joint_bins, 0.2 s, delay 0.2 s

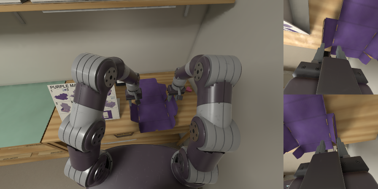R joints 3 22 18 100 0 41 -10, 451 -209 155, 0 0 -100, 13 -99 0, 40. L joints -22 27 6 108 0 39 29, 417 47 153, -1 0 -100, 13 -99 0, 40. Torso joints 710. Base. Head 0 52. Camera 18 -1 759, 61 0 -79, 0 -100 0

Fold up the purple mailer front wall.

126 128 127 127 128 131 120 92 127 124 128 131 128 129 119 84 128 128 128 128 128 128
